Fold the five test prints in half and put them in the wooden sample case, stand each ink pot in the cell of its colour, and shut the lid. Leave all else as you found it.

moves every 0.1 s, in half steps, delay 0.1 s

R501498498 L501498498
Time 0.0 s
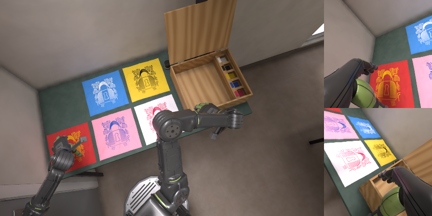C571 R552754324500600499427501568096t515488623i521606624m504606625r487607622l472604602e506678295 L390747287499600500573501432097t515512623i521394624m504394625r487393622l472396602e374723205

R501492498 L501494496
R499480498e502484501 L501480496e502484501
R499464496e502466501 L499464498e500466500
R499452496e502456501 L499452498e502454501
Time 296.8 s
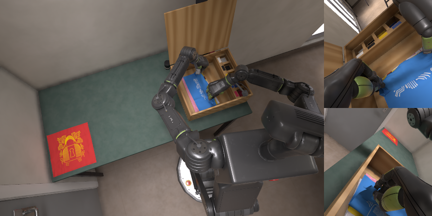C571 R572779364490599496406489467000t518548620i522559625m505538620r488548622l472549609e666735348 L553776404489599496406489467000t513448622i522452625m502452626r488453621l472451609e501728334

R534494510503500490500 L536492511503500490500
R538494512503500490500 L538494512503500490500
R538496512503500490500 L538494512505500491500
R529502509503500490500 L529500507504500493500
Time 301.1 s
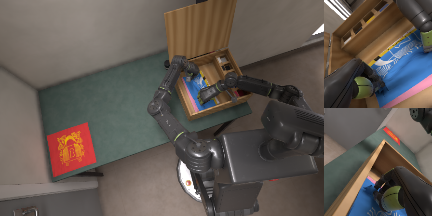C571 R561791360490599496406489467000t516542621i521561625m504553624r487559622l471561610e656741347 L541790400489599496406489467000t513450621i522449624m503444625r487441622l471439610e495734327

R499498498504500493500t499487502i500506501m500510501r501506500l501506499 L499496498504498493500t502521502i499488501m502489500r501494499
R499496496502500492500t500496500i500501500m500506500l501502499 L499496496503498490500t500510500m500495500
R499498498503500490500t501501500r500501500l501501500 L499498496503500490500t499504501
R499498498505500491500 L499498498502500492500
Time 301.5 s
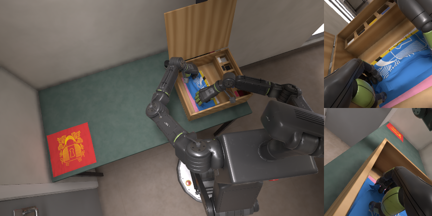C571 R561791360496600498406496467029t515524625i521569626m504567626r488568622l472571609e654739349 L540789400496600499406495466029t515475624i521432625m504431625r488431621l472430609e493735325

R499498498504500493500t500501500 L498496499502500492500t500499500
L499498498m500500501
hold
hold
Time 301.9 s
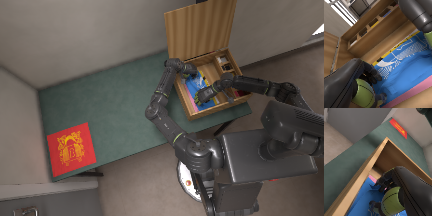C571 R560791360501600500406501467028t515525625i521568626m504568626r487569622l473571609e653738349 L540789400500600500406500467029t515475624i521432625m504431625r488431621l472430609e493736324

hold
R502492501 L502492499
R499486502 L502486499
R499478502 L502478499
R501474502 L502474499
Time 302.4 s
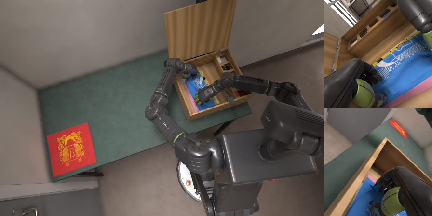C571 R560789360500600500406500467028t515525625i521568626m504568626r487569622l473571609e653737350 L540788400500600500406500467028t515475624i521432625m504431626r488431621l472430609e492735324

R503468503501500498500e500480513 L504468499
R506466500e502478513 L506464500
R506468500 L506466500
R506472500 L506470500
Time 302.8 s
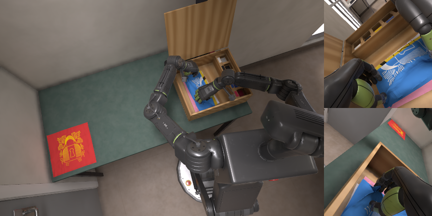C571 R560784361501600500406501467028t515525625i521568626m504568626r487569622l473571609e653734352 L541782400500600500406500467028t515475624i521432625m504431626r488431621l472430609e492734324

R506476500 L506476500
R504484499 L504482499
R502490499
hold
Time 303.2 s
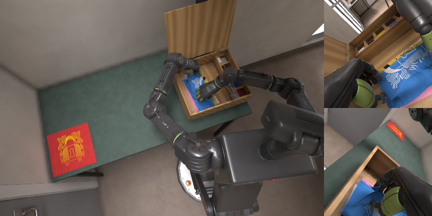C571 R561779361501600500406501467028t515525625i521568626m504568626r487569622l473571609e654732353 L542777400500600500406500467028t515475624i521432625m504431626r488431621l472430609e491732325

hold
hold
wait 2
R501504496
R502508494
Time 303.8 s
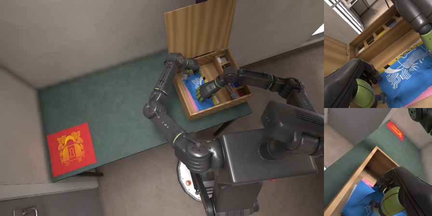C571 R561779361501600500406501467028t515525625i521568626m504568626r487569622l473571609e654732353 L541777400500600500406500467028t515475624i521432625m504431626r488431621l472430609e491732325

R504514493
R505518491 L502496499
R505522491499500502500
R507524492
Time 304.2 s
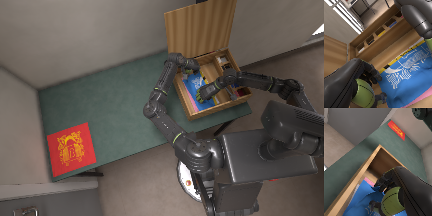C571 R562782360501600500406501467028t515525625i521568626m504568626r487569622l473571609e655733352 L542777400500600500406500467028t515475624i521432625m504431626r488431621l472430609e491732325

R508524494
R511522497
R515520498
R516516501
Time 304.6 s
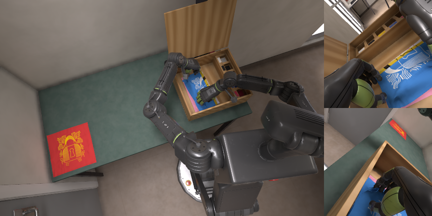C571 R564789359501600500406501467028t515525625i521568626m504568626r487569622l473571609e657737350 L542777400500600500406500467028t515475624i521432625m504431626r488431621l472430609e491732325

R514510502
R510506501
hold
R502500499
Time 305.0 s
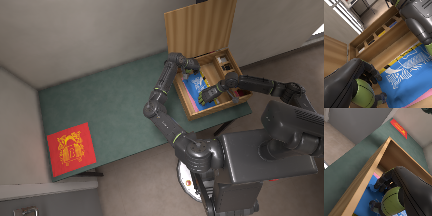C571 R566791360500600500406500467028t515525625i521568626m504568626r487569622l473571609e658737349 L542777400500600500406500467028t515475624i521432625m504431626r488431621l472430609e491732325

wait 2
Ri500509500m500498500
Ri500511501
Ri500511500
Ri500511500
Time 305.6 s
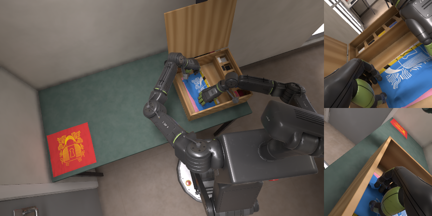C571 R566791360500600500406500467031t515525625i521575626m504567626r487569622l473571609e658737349 L542777400500600500406500467028t515475624i521432625m504431626r488431621l472430609e491732325

Ri500508499
hold
hold
Ri500501500
